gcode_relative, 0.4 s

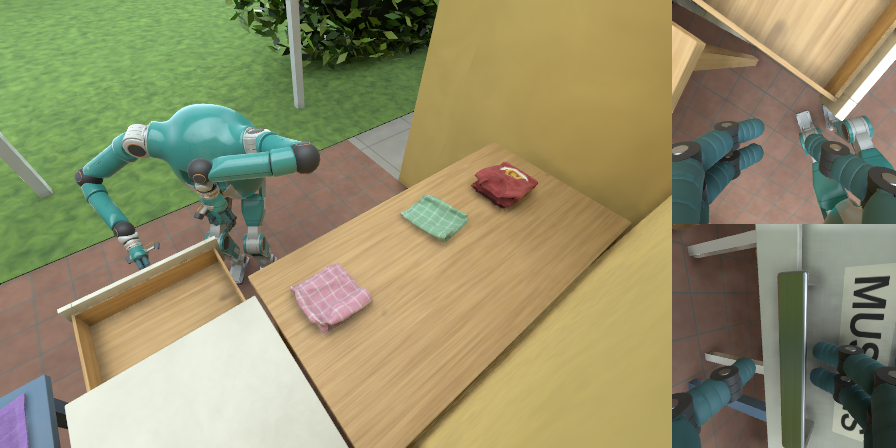R 476 -171 661, 66 60 -44, 32 30 90, 45, tips 0 -32 145, 12 31 147, -12 29 146. L 397 145 930, 1 0 -100, -33 -94 0, 32, tips 0 25 145, 12 -24 146, -12 -24 146. Base. Camera 1075 551 1763, -65 -2 -76, -5 100 2

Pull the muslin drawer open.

T1 G91 G1 X-0.7 Y-1.0 Z1.5 A0.0 B0.0 C0.0 S50.5
T1 M100 (middle) 0.0 1.2 -0.1
T2 G91 G1 X0.0 Y0.0 Z0.0 A0.0 B0.0 C0.0 S32.3
